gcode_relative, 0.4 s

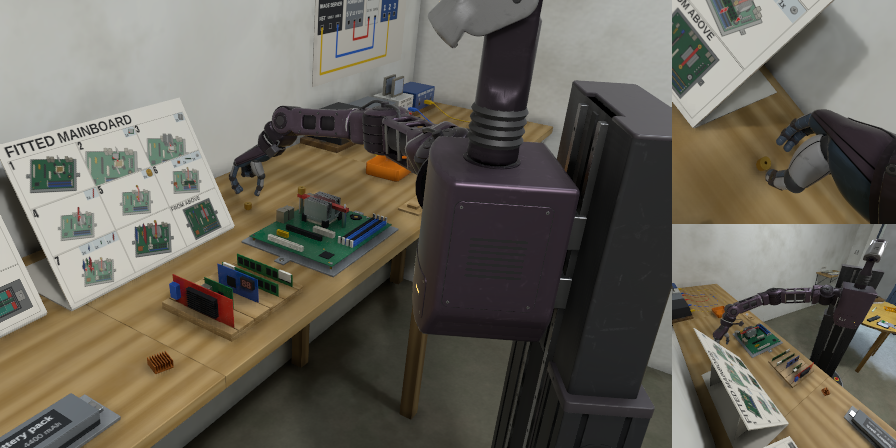R 461 -632 49, 0 0 -100, 96 -27 0, 32, tips 12 17 104, 20 62 105, 5 62 105, -8 33 55, -18 33 50. Base. Camera 214 763 651, 3 -90 -43, -100 -5 5

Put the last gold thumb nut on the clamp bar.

G91 G1 X0.3 Y0.9 Z-27.5 A-0.4 B-0.1 C0.5 S32.4
